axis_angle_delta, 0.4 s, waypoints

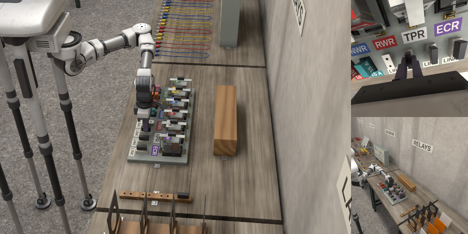R 571 -118 55, 0 -1 -100, 0 -100 1, 14. Base. Camera 854 -1577 1312, -8 77 -63, 100 10 -1

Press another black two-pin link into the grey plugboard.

position: 0.0 0.0 0.1; rotation: -0.58 0.81 -0.01 0.5; gripper: 3.2
base: 0.0 0.0 0.0
